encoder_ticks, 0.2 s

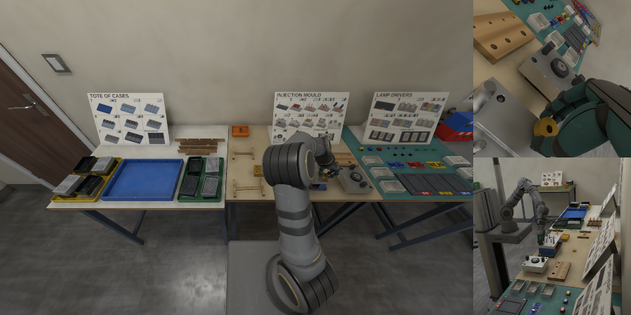R joints -28 36 -60 108 -5 37 74, 436 -239 94, 1 1 -100, -3 -100 -1, 20, tips 13 22 105, 20 53 106, 5 55 106. Torso joints 555. Base. Head 0 48. Camera 18 160 675, 67 0 -74, 0 -100 0
1724,2460,1371,3278,1993,2473,2890,20,13,22,105,20,53,106,5,55,106,555,0,0,2048,2048,2594

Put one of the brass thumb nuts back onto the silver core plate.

1798,2631,1367,3054,2122,2810,3144,5,14,29,103,19,51,105,5,51,105,555,0,0,2048,2049,2595
